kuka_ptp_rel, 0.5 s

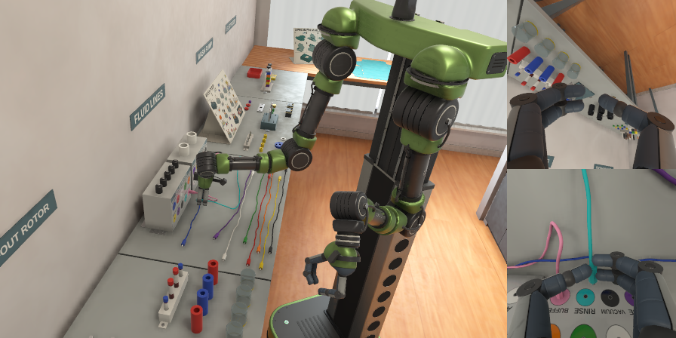R joints 8 8 86 -40 -98 -78, 503 -352 898, 9 -3 -100, 38 93 0, 2, tips 0 -8 125, 12 9 130, -12 12 131. L joints 15 -17 142 -30 -97 -95, 398 337 1088, 47 -6 -88, -16 97 -15, 17, tips 0 18 129, 12 -16 130, -12 -16 130. Torso joints 758. Base. Camera 865 930 1895, -35 -77 -53, -93 37 7

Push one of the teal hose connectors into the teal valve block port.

R: PTP_REL {A1 0.69, A2 1.52, A3 -2.30, A4 0.22, A5 -0.18, A6 1.35}
R: GRIP(0.0)
L: PTP_REL {A1 0.02, A2 -0.10, A3 0.11, A4 0.02, A5 0.02, A6 0.00}
L: GRIP(17.6)
